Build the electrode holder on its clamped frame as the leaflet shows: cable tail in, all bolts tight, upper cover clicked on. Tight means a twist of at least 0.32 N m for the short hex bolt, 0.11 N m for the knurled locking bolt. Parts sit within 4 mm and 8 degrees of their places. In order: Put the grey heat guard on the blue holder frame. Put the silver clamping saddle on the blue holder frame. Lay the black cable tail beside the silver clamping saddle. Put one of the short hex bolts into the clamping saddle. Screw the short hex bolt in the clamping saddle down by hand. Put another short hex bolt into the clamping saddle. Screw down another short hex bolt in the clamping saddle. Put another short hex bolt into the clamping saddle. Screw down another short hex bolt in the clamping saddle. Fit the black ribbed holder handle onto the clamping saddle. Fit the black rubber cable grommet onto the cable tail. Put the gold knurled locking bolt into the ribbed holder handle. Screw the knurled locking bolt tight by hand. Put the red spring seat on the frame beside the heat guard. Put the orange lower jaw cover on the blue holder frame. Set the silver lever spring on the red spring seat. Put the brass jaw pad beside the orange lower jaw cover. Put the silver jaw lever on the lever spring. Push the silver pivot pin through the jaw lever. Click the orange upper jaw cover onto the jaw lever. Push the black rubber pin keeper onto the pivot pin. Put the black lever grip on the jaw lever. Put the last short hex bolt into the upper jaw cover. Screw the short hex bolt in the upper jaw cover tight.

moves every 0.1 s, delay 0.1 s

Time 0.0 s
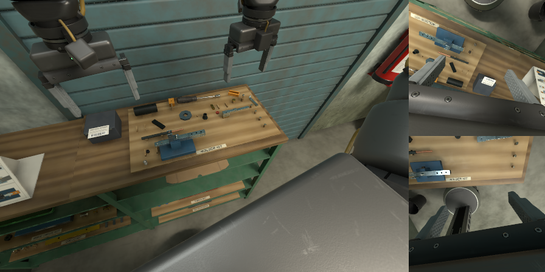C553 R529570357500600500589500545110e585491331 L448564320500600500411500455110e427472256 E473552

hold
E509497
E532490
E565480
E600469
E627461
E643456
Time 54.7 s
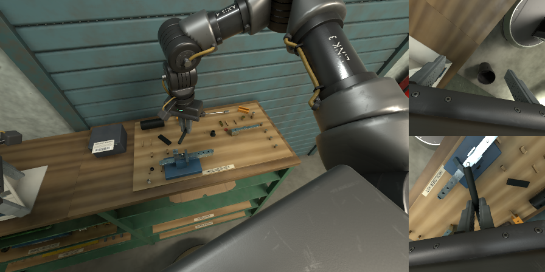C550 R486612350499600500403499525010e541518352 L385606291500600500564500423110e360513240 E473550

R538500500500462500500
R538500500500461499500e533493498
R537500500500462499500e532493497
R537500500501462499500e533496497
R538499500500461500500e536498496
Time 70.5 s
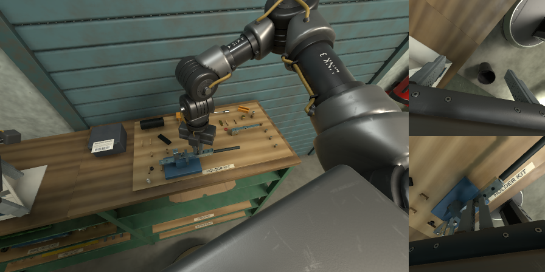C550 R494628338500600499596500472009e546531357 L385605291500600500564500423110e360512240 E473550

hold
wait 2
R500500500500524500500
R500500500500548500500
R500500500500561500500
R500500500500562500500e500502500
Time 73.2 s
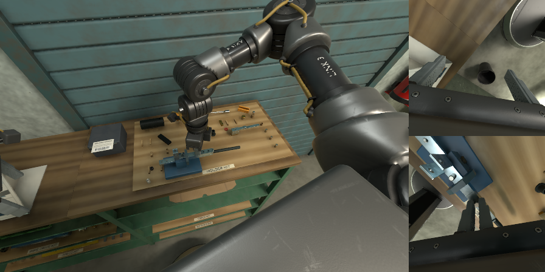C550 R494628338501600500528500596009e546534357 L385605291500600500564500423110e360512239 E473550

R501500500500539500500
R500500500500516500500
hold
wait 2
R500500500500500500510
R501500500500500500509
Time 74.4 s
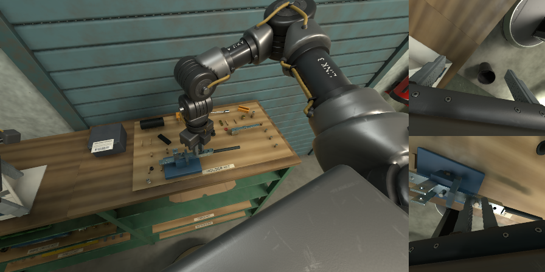C550 R494628338501600499564500577018e546535358 L385605291500600500564500423110e360512239 E473550

R500500500500438500500
R500499500500437500500
R500500499500437500500
R500500500500437501500e500495499
R500500500500437501500
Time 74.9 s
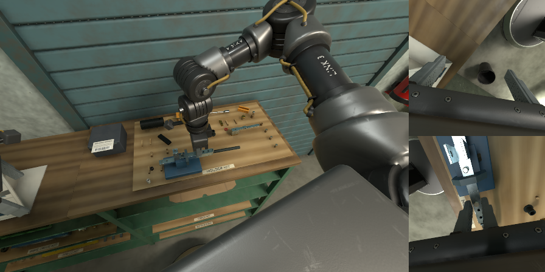C550 R494628338501600500459500591018e545533357 L385605291500600500564500423110e360512240 E473550

R500499500500436500500
R500499499500437500500e498494498
R500500500500436500500
R500500500500437500500
R500500500500437500500e499495499
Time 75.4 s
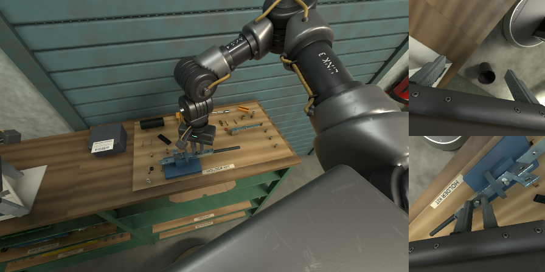C550 R494628338500600500401500516018e545530356 L385605291500600500564500423110e360512240 E473550

R501499500500436500500
R501499500500437500500
R500500499500437500500e498494498
R500500500499436500500
R500500500499437500500
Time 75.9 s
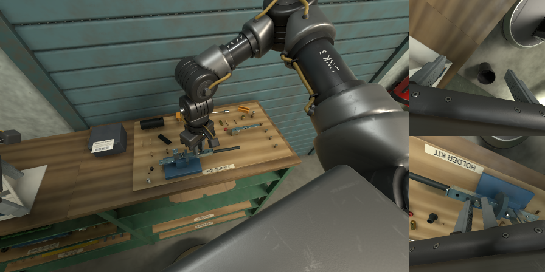C550 R494628338500600500441500419018e544528356 L385605291500600500564500423110e360512240 E473550

R500499500500437500500
R500500500500437500500e497493498
R500500500500436500500
R500500500500436500500
R500499500500437500500
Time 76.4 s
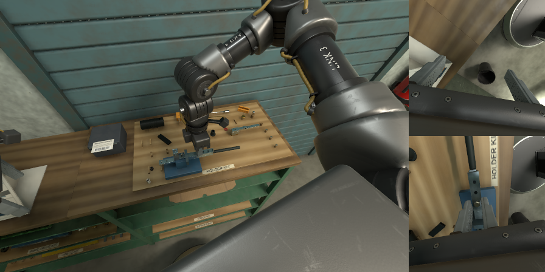C550 R494628338500600500544500410018e543526355 L385605291500600500564500423110e360512240 E473550

R500499500500437500500e498493498
R500500500500449500482
R500500500500473500500
hold
hold
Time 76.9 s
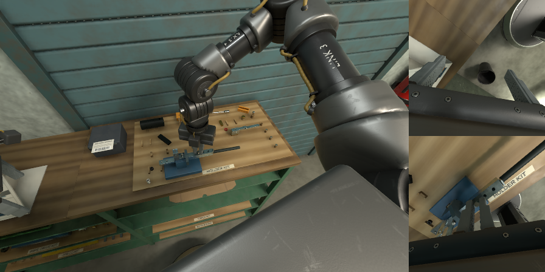C550 R494628338500600500598500478009e542524354 L385605291500600500564500423110e360512240 E473550

R500500500500514500500
R500500500500537500500
R500500500500555500500e502502501
R500500500500562500500
R500500500500563500500
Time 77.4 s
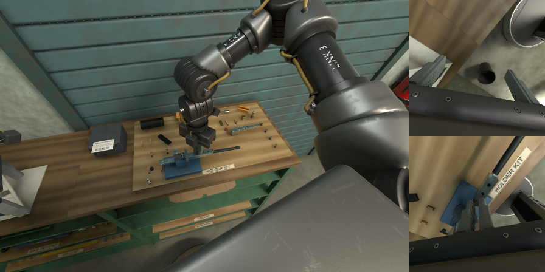C550 R494628338501600500580499440009e543525354 L385605291500600500564500423110e360512240 E473550

R500500500500563500500
R500500500501563500500e503504502
R500500500501564500500
R500500500501563500500
R500500500500564500500e503504502
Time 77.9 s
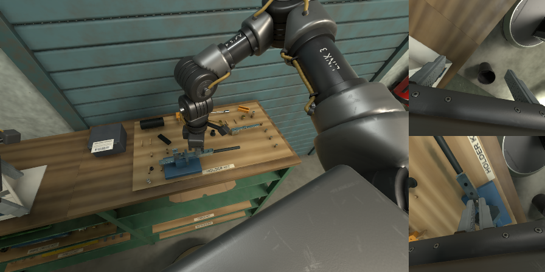C550 R494628338500600500474500403009e544528356 L385605291500600500564500423110e360512239 E473550

R500500500500564500500
R500500500500563500500
R500500500501563500500e500504501
R500500500500563500500
R500500500500564500500
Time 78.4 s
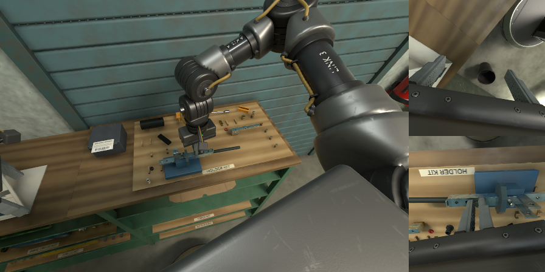C550 R494628338500600500402500479009e545530356 L385605291500600500564500423110e360512240 E473550

R500500500500563500500e501504501
R500500500500563499500
R500500500500563499500
R500500500500563500500e501504501
R500500500500563500500
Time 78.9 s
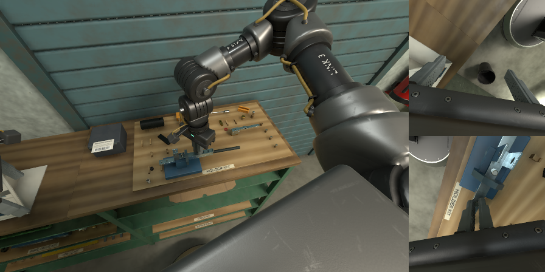C550 R494628338501600500429501570009e545532357 L385605291500600500564500423110e360512240 E473550

R500500500500563500500
R500500500500564500500e502504501
R500500500500564500500
R500500500500563500500
R500500500500550500500
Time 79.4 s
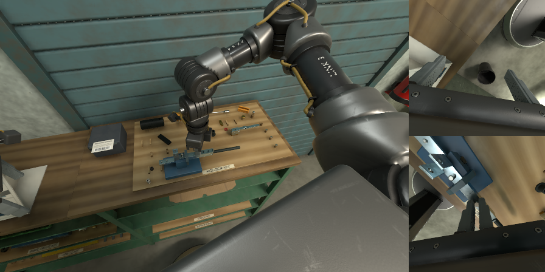C550 R494628338500600500530500596009e546534357 L385605291500600500564500423110e360512240 E473550

R500500500500526500500
R500500500500508500500
hold
hold
R500500500500500500510
